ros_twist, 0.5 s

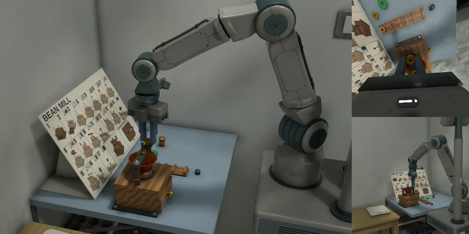R 503 137 180, 0 1 -100, -97 24 0, 24. Camera 169 1090 767, 23 -86 -46, -97 -26 1

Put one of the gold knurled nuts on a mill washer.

twist: {linear: {x: 0.000, y: 0.002, z: 0.000}, angular: {x: 0.00, y: 0.02, z: -1.59}}
gripper: {position: 0.039}
